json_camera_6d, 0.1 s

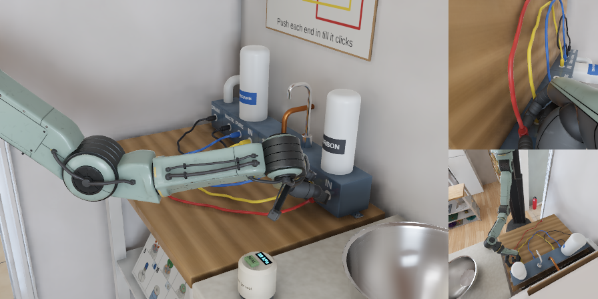R 206 109 1131, 74 45 50, -46 -20 86, 1, tips 18 42 128, 25 69 131, 8 55 76, -14 52 67. Base. Camera 1465, 0 -91 -41
{"arm": {"position": [0.206, 0.109, 1.131], "rotation": [-0.494, 0.868, -0.059, -0.463, -0.205, 0.863], "gripper": 0.001, "thumb": [0.018, 0.042, 0.128], "index": [0.025, 0.069, 0.131], "middle": [0.008, 0.055, 0.076], "ring": [-0.014, 0.052, 0.067]}, "base": [0.000, 0.000, 0.000]}

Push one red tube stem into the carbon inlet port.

{"arm": {"position": [0.206, 0.110, 1.131], "rotation": [-0.494, 0.867, -0.058, -0.460, -0.204, 0.864], "gripper": 0.000, "thumb": [0.019, 0.053, 0.123], "index": [0.027, 0.056, 0.123], "middle": [0.008, 0.055, 0.075], "ring": [-0.014, 0.053, 0.066]}, "base": [0.000, 0.000, 0.000]}
